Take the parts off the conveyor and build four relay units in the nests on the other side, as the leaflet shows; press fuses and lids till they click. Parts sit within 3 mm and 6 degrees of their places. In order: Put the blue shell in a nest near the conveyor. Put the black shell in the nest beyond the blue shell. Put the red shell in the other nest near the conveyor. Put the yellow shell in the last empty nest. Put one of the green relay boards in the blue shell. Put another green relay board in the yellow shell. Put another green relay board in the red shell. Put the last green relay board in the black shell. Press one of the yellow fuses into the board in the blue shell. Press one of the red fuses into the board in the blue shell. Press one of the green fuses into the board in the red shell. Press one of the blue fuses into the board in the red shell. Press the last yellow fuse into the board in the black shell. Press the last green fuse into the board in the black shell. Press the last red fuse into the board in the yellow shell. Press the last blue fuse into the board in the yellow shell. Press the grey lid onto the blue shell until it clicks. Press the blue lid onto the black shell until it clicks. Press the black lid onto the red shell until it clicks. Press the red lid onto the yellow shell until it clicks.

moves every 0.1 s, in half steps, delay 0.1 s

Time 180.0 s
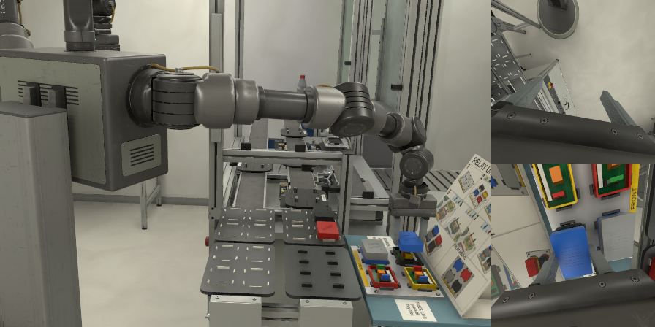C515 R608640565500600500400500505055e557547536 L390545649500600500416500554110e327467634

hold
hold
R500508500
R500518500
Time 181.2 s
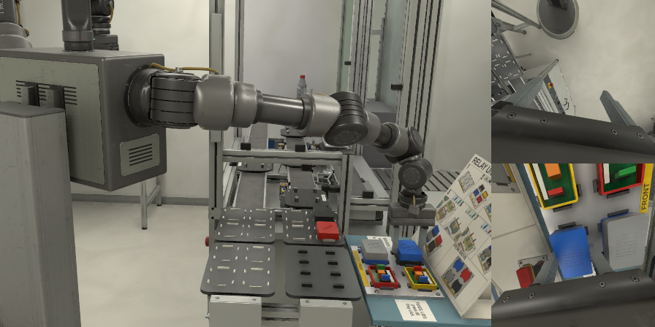C515 R608646565501600500400501505055e555553539 L389545648500600500416500554110e327467634

R507536501
R507536501
hold
hold
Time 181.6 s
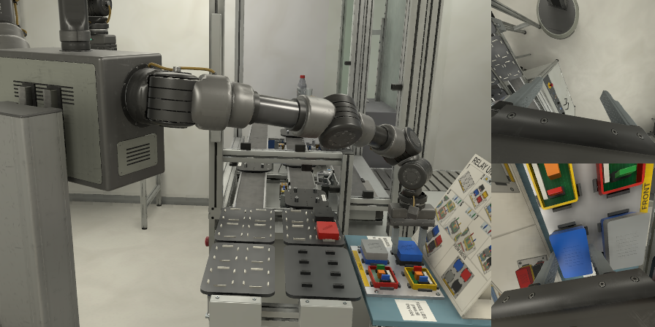C515 R608646566501600500400501505055e554556542 L388545648501600500416500554110e327467634

R503522500
R501510498
R501500498
R501494498
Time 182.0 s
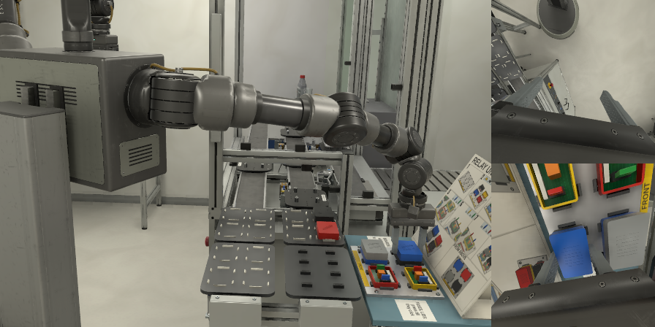C515 R608646566500600500400500505055e555554540 L390545648500600500416500554110e327468634

R498492499
R498490499
hold
hold
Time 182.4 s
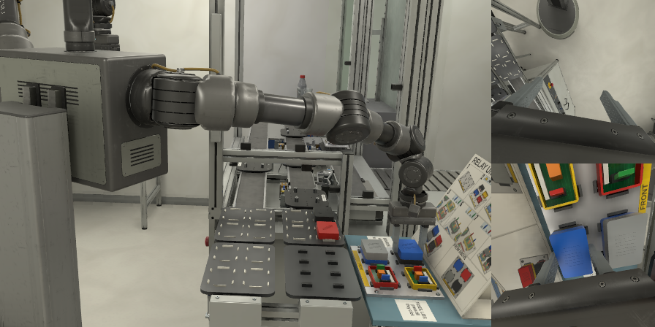C515 R608645565500600500400500505055e556552538 L390545648500600500416500554110e327467634

hold
hold
L500500500
hold
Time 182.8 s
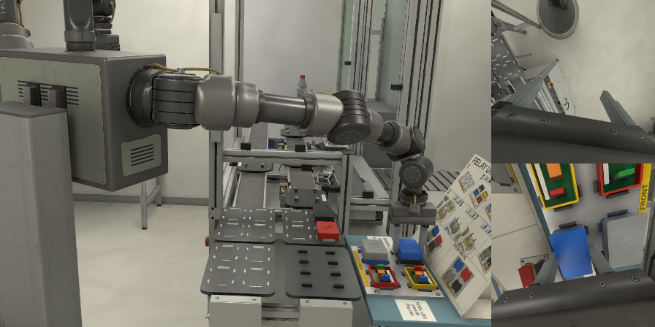C515 R608645565500600500400500505055e556552538 L390545648500600500416500554110e327467634

hold
R499506502
R500512500500500500511
R500510500
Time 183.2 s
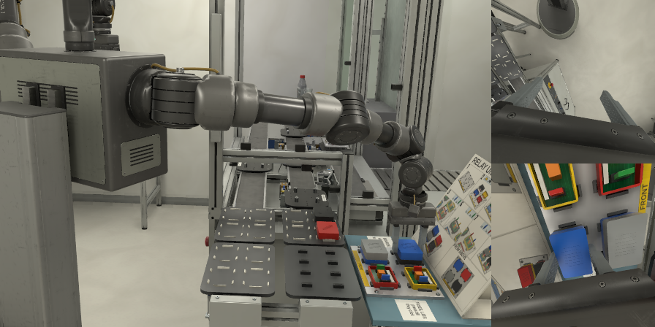C515 R608646566500600500400500505055e555552539 L390545648500600500416500554110e327467634

hold
hold
hold
R500490500
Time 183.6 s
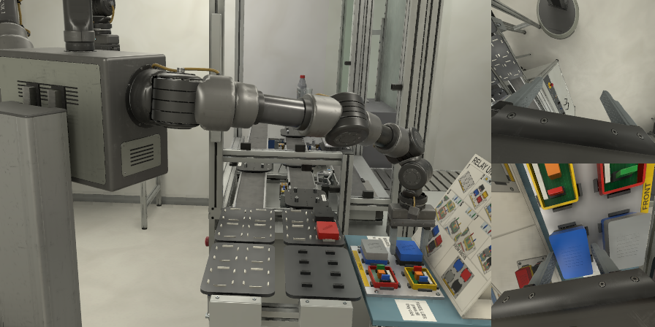C515 R608647566500600500400500505066e555553539 L390545649500600500416500554110e327467634

R498476499
R495454503
R489440514
R470450540
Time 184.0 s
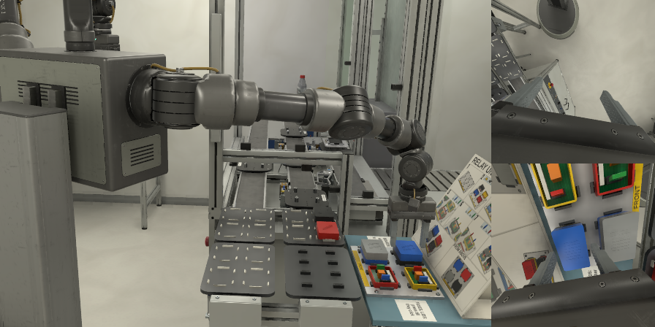C515 R607640566501600500400501505066e556549537 L390545649500600500416500554110e327467634

R451470566
R441486581
R437496585
R437500585
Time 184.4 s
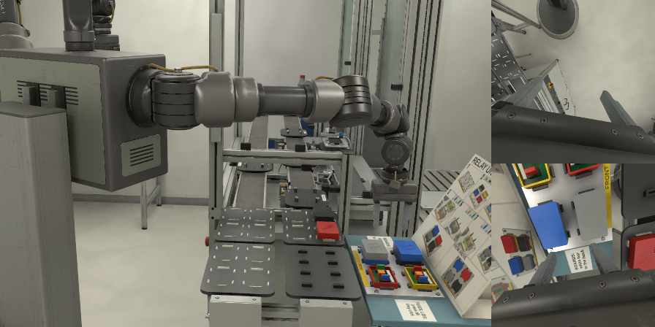C515 R597634580501600500400501505066e556543538 L390545648500600500416500554110e327467634

R437500585500500503503
R438500581
R437500583
R437500585
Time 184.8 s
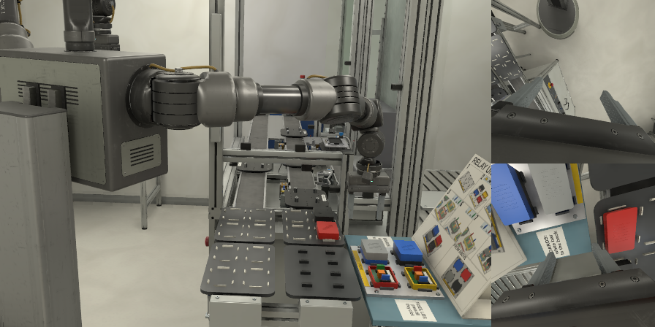C515 R584634598500600500400500505069e552544549 L390545648500600500416500554110e327467634

R438500584
R438500581
R442500576
R451500566
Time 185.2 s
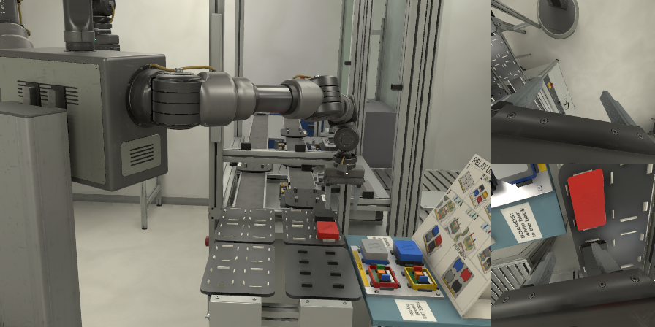C515 R569634617500600500400500505069e542546566 L390545649500600500416500554110e327467634

R458502556
R470508543
R477514531
R489516517e482506516
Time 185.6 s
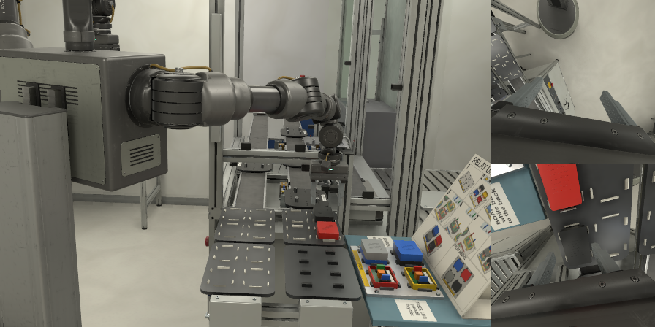C515 R562635627500600500400500505069e535547575 L390545649500600500416500554110e327467634

R497514503e496504505
R501508498
hold
hold
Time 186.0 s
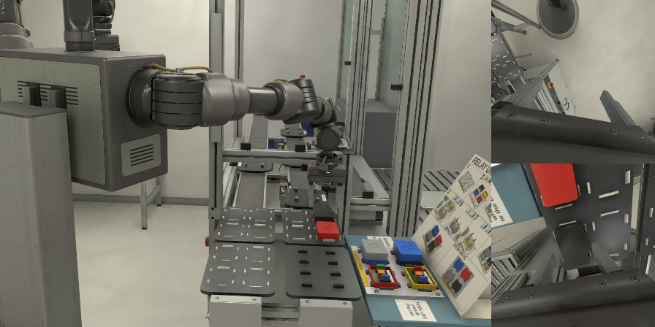C515 R561638628499600500400499505069e532549577 L390545649500600500416500554110e327467634

hold
R499506502
R500516500
R498528499
R500532500
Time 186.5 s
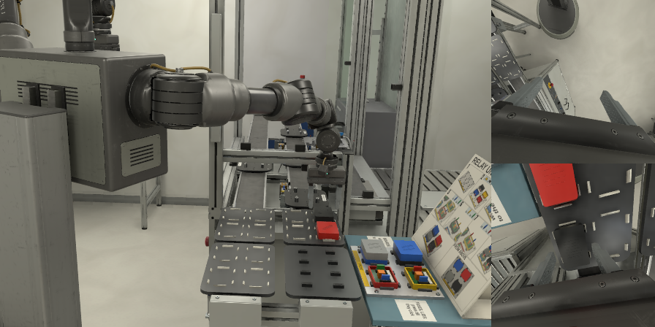C515 R561640628499600500400499505069e531551578 L390545649500600500416500554110e327467634

R500530500
R500520500
R500510500
hold
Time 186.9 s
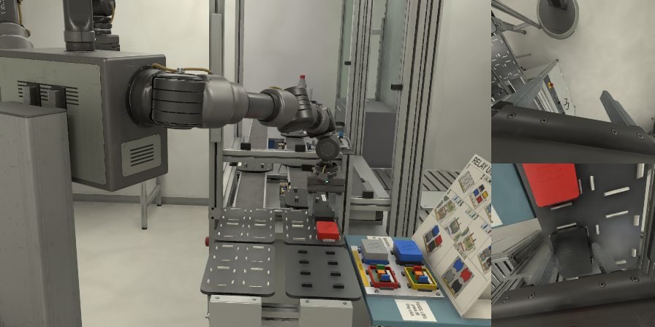C515 R561645628499600500400499505069e529555579 L390545649500600500416500554110e327467634

hold
R500500500500500500460
R500500500500500500460
R500500500500500500460
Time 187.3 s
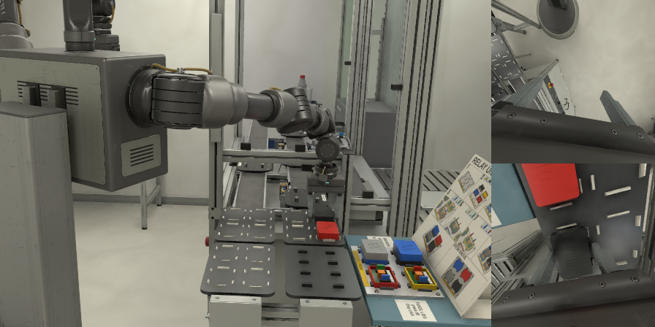C515 R561646628499600500400499505065e529555579 L390545648500600500416500554110e327467634

R500498500500500500460
R500498500500500500490
R500488500500500500490
R501474496500500500490
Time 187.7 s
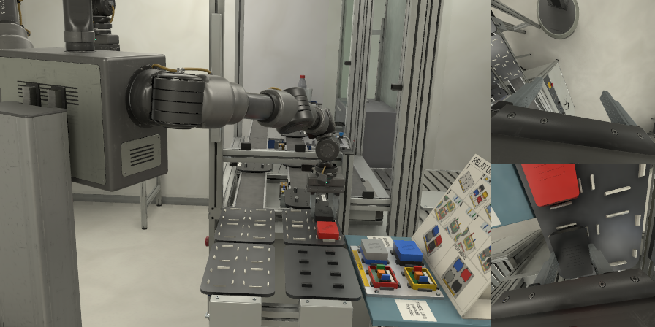C515 R561645628499600500400499505055e529555579 L390545649500600500416500554110e327467634

R504454485
R507440470
R515454437500500500500
R521480409
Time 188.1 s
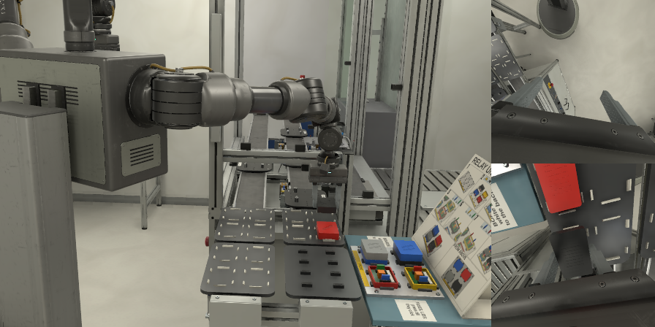C515 R562635624500600500400500505055e537548573 L390545649500600500416500554110e327467634

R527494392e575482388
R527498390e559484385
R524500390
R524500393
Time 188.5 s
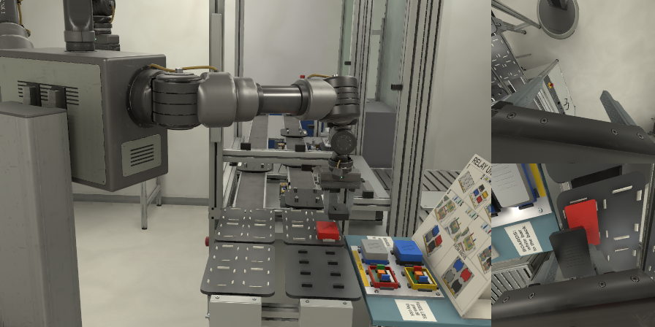C515 R568634601500600500400500505055e552543549 L390545648500600500416500554110e327467634

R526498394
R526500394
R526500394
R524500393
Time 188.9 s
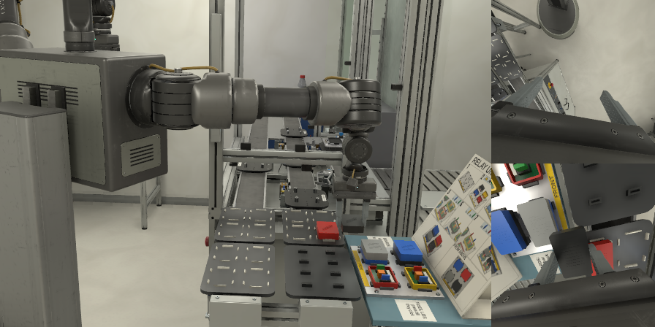C515 R574634579500600500400500505056e559543527 L390545649500600500416500554110e327467634

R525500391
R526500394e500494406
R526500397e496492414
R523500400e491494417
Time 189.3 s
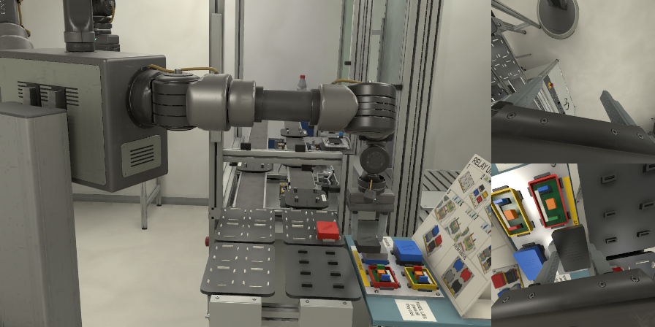C515 R579634556500600500400500505055e561542505 L390545648500600500416500554110e327468634

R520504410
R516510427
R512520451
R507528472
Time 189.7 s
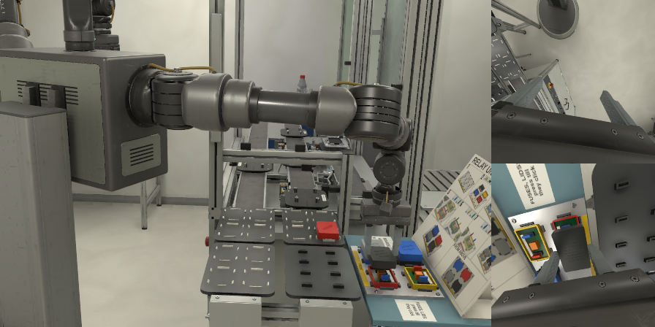C515 R584636538500600500400500505055e559542490 L390545648500600500416500554110e327467634

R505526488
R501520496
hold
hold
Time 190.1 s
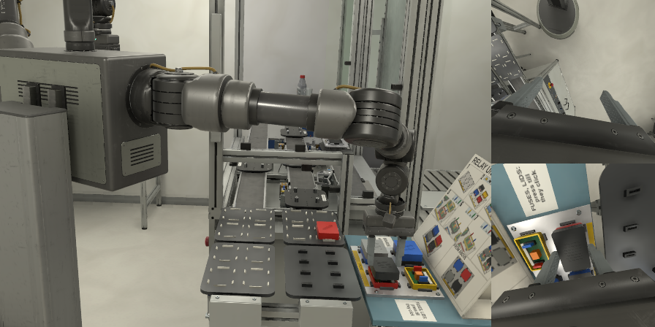C515 R584641536500600500400500505055e558544488 L390545649500600500416500554110e327467634

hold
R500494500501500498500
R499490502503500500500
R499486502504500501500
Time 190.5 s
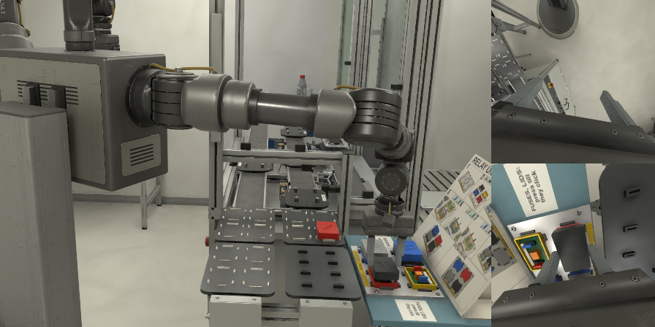C515 R584640536500600501400500505055e558543488 L390545648500600500416500554110e327467634

R500488500506500499500
R500496500
R500506500
R500512500
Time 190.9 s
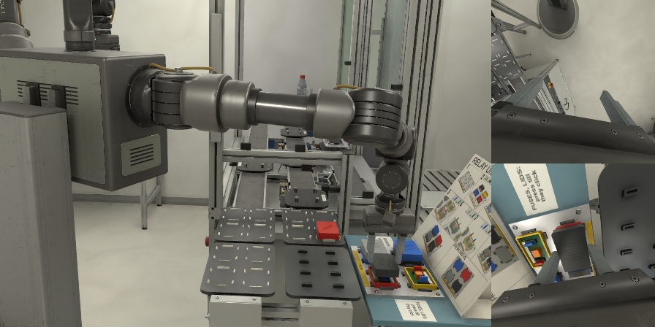C515 R584639536500600504400500505055e557543486 L390545648500600500416500554110e327467634

R500516500
R500514500
R500510500
R500512500
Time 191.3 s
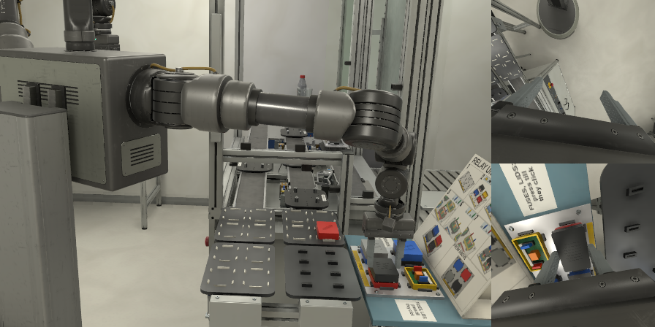C515 R584642536500600503400500505055e558544486 L390545649500600500416500554110e327467634

R503518500
R503526500
R506536499
hold
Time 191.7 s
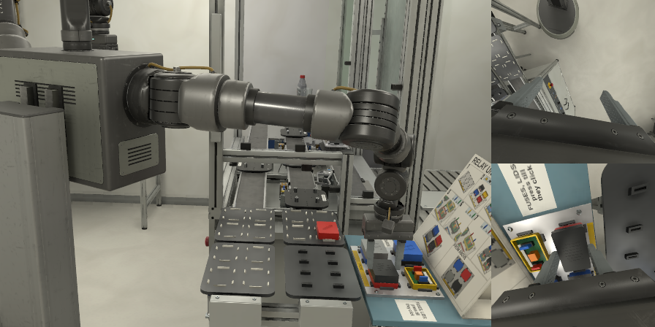C515 R584643536501600504400501505055e558544487 L389545648500600500416500554110e327467634

R506532499
hold
hold
R504520498
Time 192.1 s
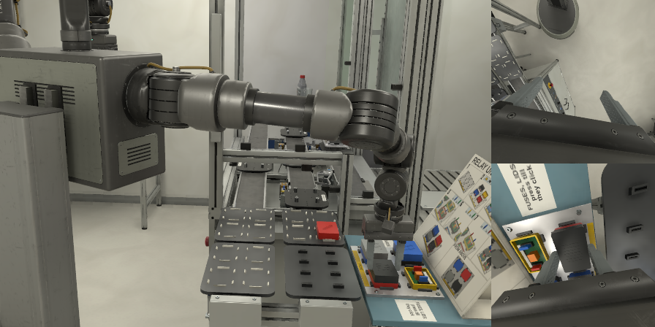C515 R584643536501600503400500505055e558545488 L389545648500600500416500554110e327467634

R501510498
R501500498
R500494497
R498492499
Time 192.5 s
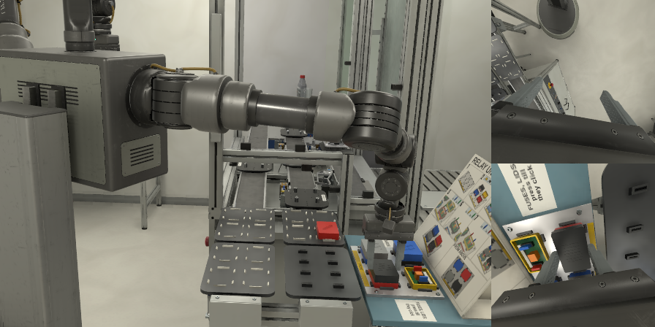C515 R585643536500600503400500505055e558545487 L390545649500600500416500554110e327467634

R498490499
hold
hold
hold
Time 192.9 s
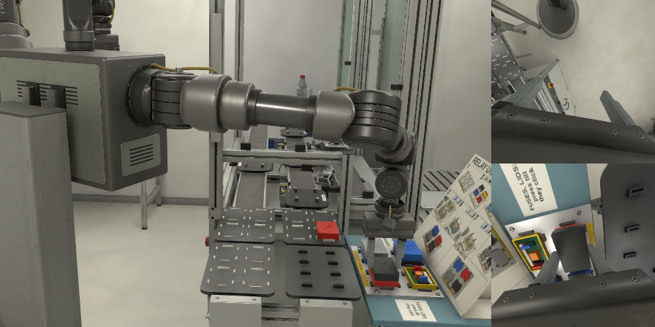C515 R584641536500600503400500505055e558544486 L390545649500600500416500554110e327467634

hold
hold
hold
hold
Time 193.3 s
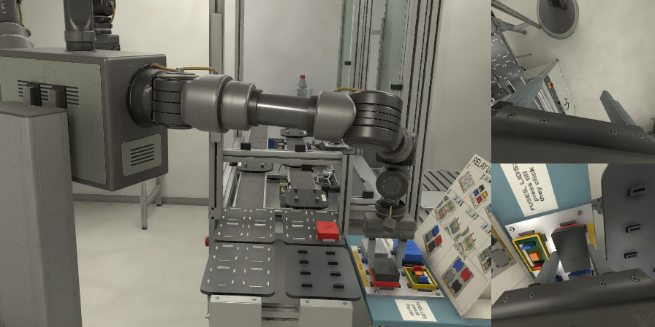C515 R585642535500600503400500505055e558544486 L390545648500600500416500554110e327467634

hold
hold
R500506500
R500512500500500500511
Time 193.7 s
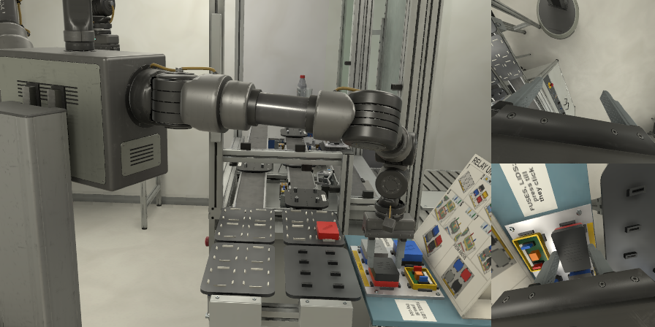C515 R584642535500600503400500505055e558544486 L390545649500600500416500554110e327467634

R498510499
hold
hold
R502500501
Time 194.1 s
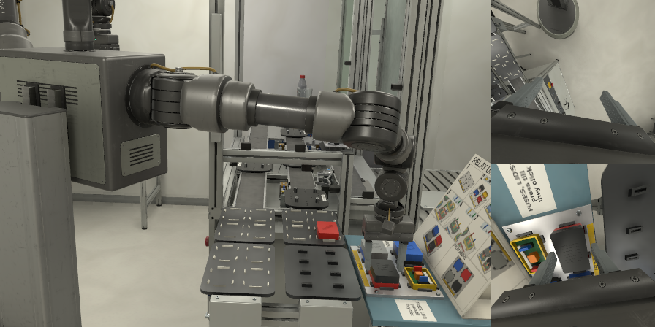C515 R584643535500600503400500505066e558545487 L390545649500600500416500554110e327467634

R500488500
R497474503
R492458519
R483452543
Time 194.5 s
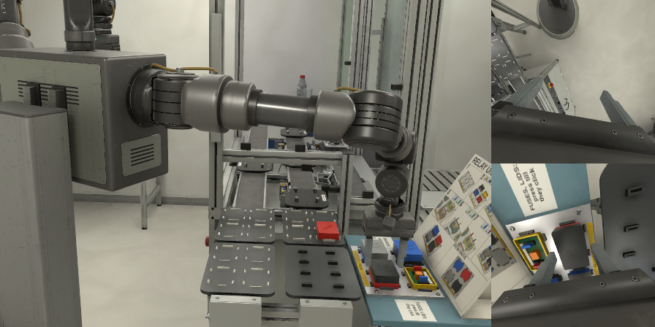C515 R584640536500600503400500505066e557544486 L390545648500600500416500554110e327467634

R471466572497500500500e513484553
R462488593497500500503e517490577
R459498606497500500500e516498591
R459502606e510504594
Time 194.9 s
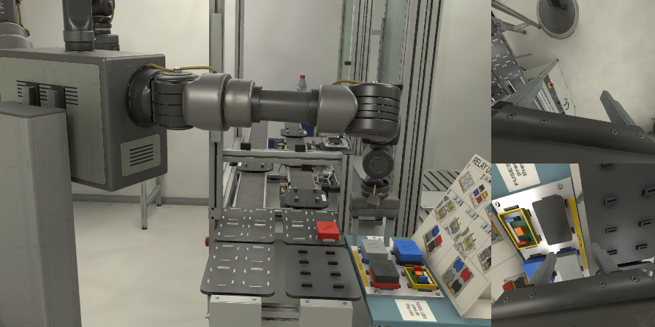C515 R578634552501600502400501505069e560541495 L390545648500600500416500554110e327467634

R458500603499500502500e505504595
R457500602e501500599
R458500600
R459500596498500499500
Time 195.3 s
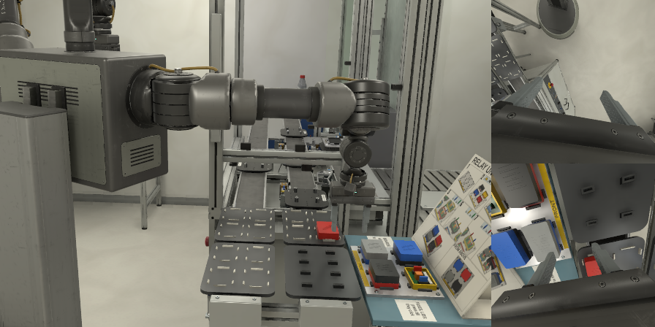C515 R569634574500600501400500505069e561542516 L390545648500600500416500554110e327467634

R464500587
R470500574
R477506556
R482512540
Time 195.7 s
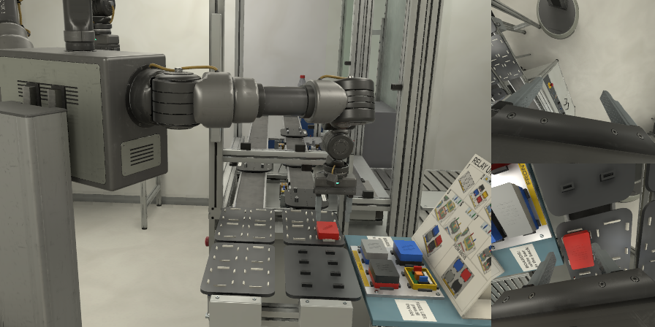C515 R561634592500600500400500505069e558543534 L390545649500600500416500554110e327467634

R492516519
R498516506500500500500
hold
hold
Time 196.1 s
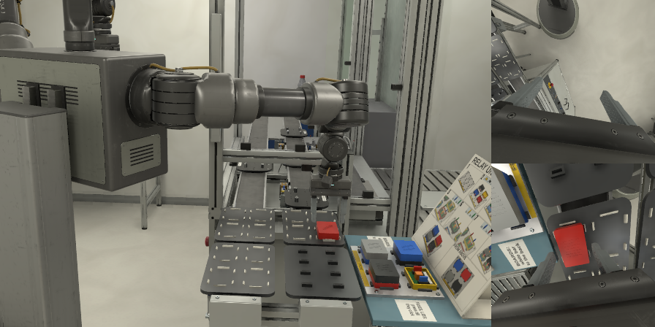C515 R559638596500600500400500505069e556545540 L390545648500600500416500554110e327467634

hold
R500506500
R500516500
R500528500
R500534500
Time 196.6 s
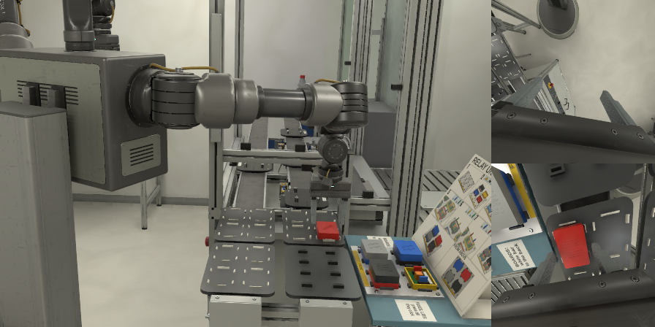C515 R560639596500600500400500505069e555546540 L390545649500600500416500554110e327467634

R500530500
R500520500
R498510499
hold
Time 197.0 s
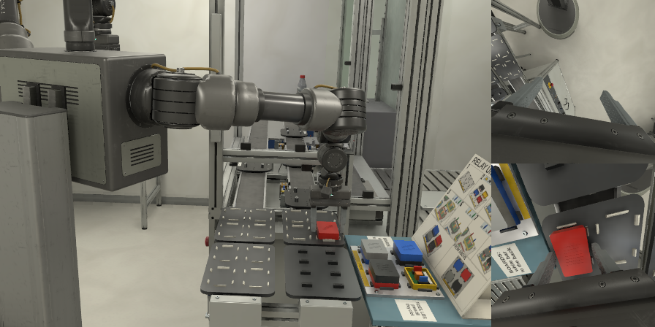C515 R560645596500600500400500505069e555550541 L390545649500600500416500554110e327467634

R500500500
R500500500500500500460
R500500500499500502460
R500500500500500500460
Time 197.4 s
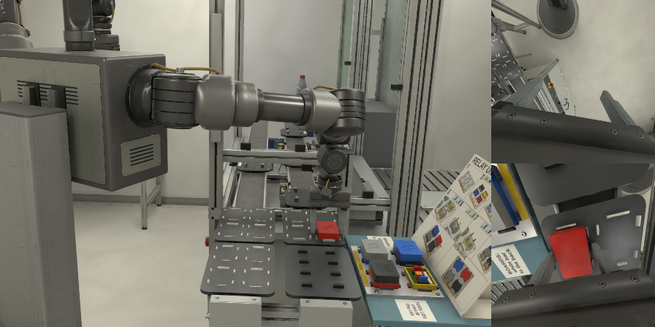C515 R560646596500600500400500505069e555550541 L390545648500600500416500554110e327467634

R500500500500500500460
R500500500500500500490
R500500500500500500490
R500498500500500500490
R500488500
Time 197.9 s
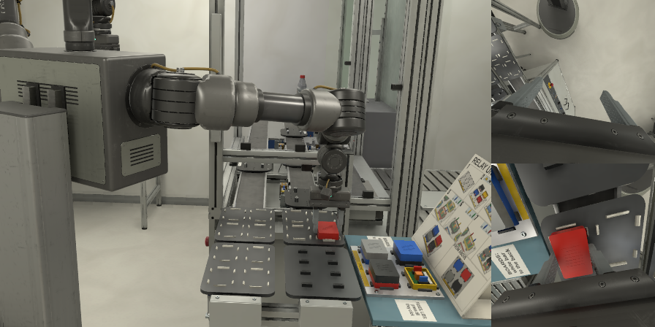C515 R560646596500600500400500505055e555550542 L390545649500600500416500554110e327467634

R501476498e504482495
R506456492e506466484
R514444480
R533454454
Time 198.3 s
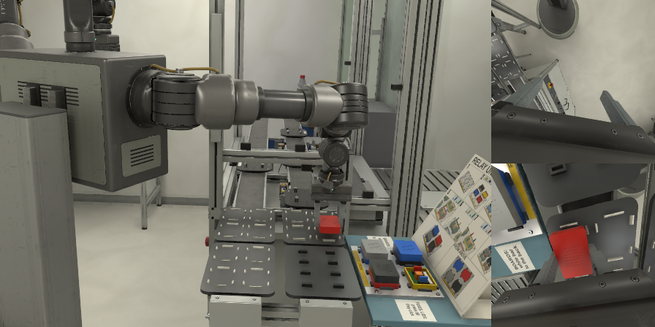C515 R561639595500600500400500505055e556546540 L390545649500600500416500554110e327468634

R552478428
R563492417
R565498416
R565500416
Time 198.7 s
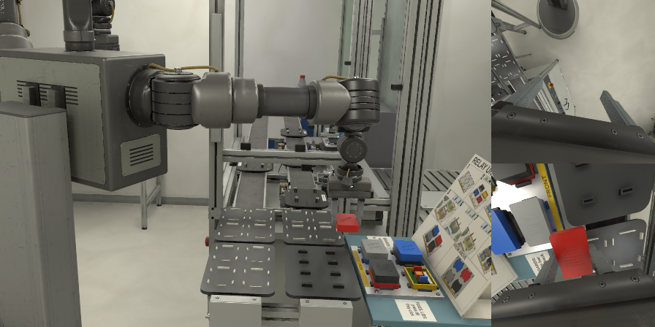C515 R572634580500600500400500505055e559542528 L390545648500600500416500554110e327467634

R562500416
R559500419e503494443
R561500418e501490449
R565498416
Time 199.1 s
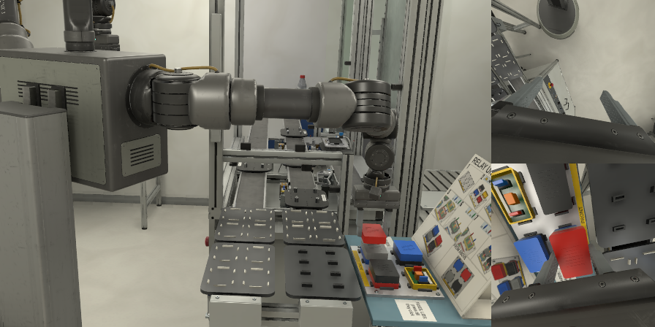C515 R585634563500600500400500505055e561542514 L390545649500600500416500554110e327467634

R565498416
R562500419
R557502425
R549506434
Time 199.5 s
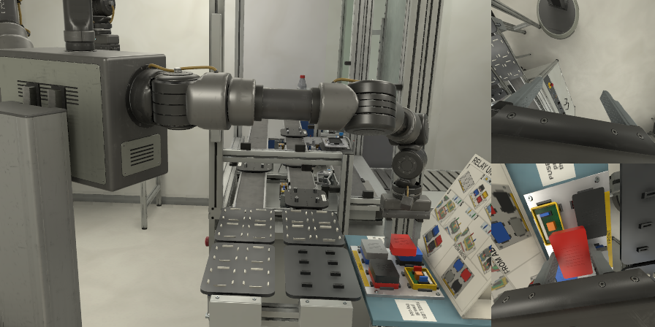C515 R599634545500600500400500505055e561541505 L390545648500600500416500554110e327467634

R540510445
R528520463
R515528482
R505526494
